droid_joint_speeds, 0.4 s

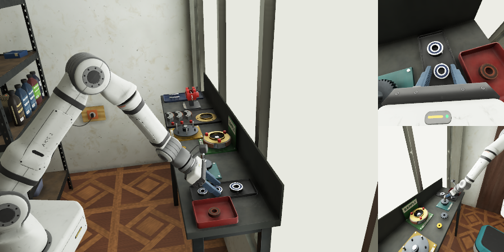R joints -39 38 112 -108 26 -42, 601 315 22, 70 3 -72, 3 -100 -1, 48. Torso joints 504. Camera 635 -608 700, -11 90 -43, 99 10 -5

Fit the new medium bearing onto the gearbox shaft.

[0.00, 0.00, 0.00, 0.00, 0.00, 0.00, 0.92, 0.000]
